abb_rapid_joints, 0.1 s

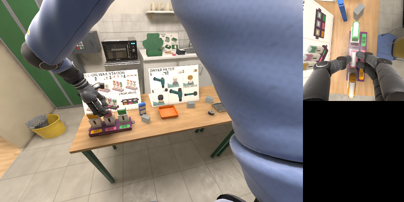R joints 137 -14 -121 101 -61 41 12, 596 188 150, 4 -30 -95, -100 -7 -2, 11, tips 0 -16 174, 15 15 176, -15 18 178. Torso joints 552. Base. Head -8 39. Camera 137 -14 559, 77 -11 -63, -15 -99 0
MoveAbsJ [136.9,-13.8,-120.8,101.3,-60.6,41.1,11.6], vmax, fine, tool0;
g_MoveTo 10.6;
Set_thumb [0.0,-16.2,174.3];
Set_index [15.2,15.4,176.5];
Set_middle [-15.2,18.5,177.8];
Set_torso [552.0];
Set_base [0.0,0.0,0.0];
Set_head [-8.3,38.9];

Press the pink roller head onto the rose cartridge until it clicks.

MoveAbsJ [137.2,-13.5,-120.7,101.8,-60.1,41.1,11.9], vmax, fine, tool0;
g_MoveTo 0.0;
Set_thumb [0.0,-7.2,170.3];
Set_index [15.2,8.4,173.5];
Set_middle [-15.2,10.5,174.8];
Set_torso [550.9];
Set_base [0.1,0.1,0.0];
